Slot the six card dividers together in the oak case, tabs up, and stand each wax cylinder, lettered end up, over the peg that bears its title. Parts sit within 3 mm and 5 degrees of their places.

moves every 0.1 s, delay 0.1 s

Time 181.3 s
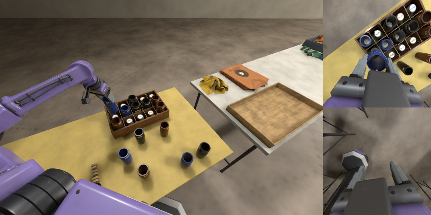C548 R649627249500600500592500460072e618594174 L427624369509596526595500469054e377574283 E518549

hold
L499500500
hold
hold
L499511500
L499524500
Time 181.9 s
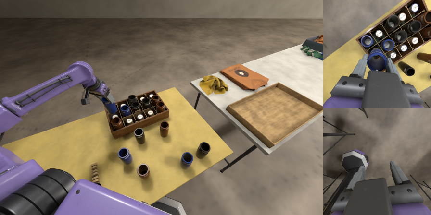C548 R649627249500600500592500460072e618594175 L426624369509596526595500469054e377574283 E518549

L499538500
L499547500499500500500
L499549499
L499548499
L499544499
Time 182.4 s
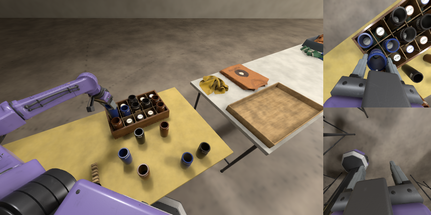C548 R649627249500600500592500460072e618594174 L426641369508596525595500469054e378574285 E518549

L500539499
L500532500
L500524500
L500515500
hold
